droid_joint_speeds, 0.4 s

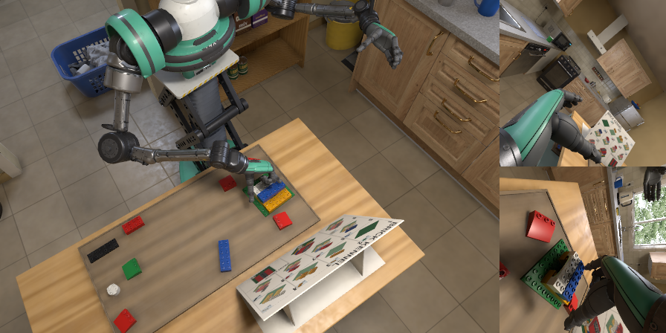R joints 29 43 -37 109 56 -58 -59, 505 -129 972, 56 -11 -82, 6 99 -9, 71, tips 15 -13 123, 15 104 124, 6 43 71, -10 40 61, -22 40 55. L joints -11 44 32 106 -66 46 -149, 475 377 1190, 39 -92 -2, -92 -39 2, 96, tips 15 12 123, 21 -106 124, 4 -106 125, -13 -107 122, -28 -104 102. Torso joints 362. Base. Camera 892 -485 2014, -40 31 -86, 66 75 -4

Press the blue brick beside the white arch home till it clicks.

[0.07, 0.11, -0.03, 0.02, -0.06, -0.19, -0.03, 0.26, 0.000, 0.000, 0.000, 0.000, 0.000, 0.000, 0.000, -0.001, 0.004, 0.001, -0.002, 0.004, 0.002, 0.001, 0.005, 0.00, 0.00, 0.00, -0.01, 0.00, 0.00, 0.00, 0.00, 0.000, 0.000, 0.000, 0.000, 0.000, 0.000, 0.000, 0.000, 0.000, 0.000, 0.000, 0.000, 0.000, 0.000, 0.000, 0.000, 0.000, 0.000, 0.000]
